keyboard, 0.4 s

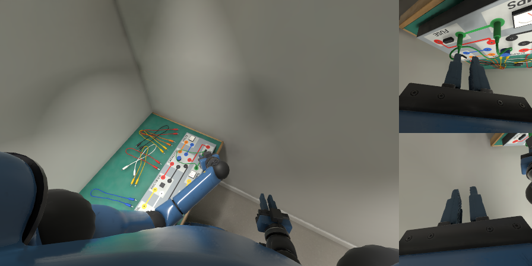R 253 645 145, 14 49 86, -99 0 16, 18. L 20 786 393, -29 73 62, -92 -4 -38, 18. Base. Camera 900, 0 82 57, 100 0 0

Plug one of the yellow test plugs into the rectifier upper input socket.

L> a52 r29 s29 k15 e2 j2
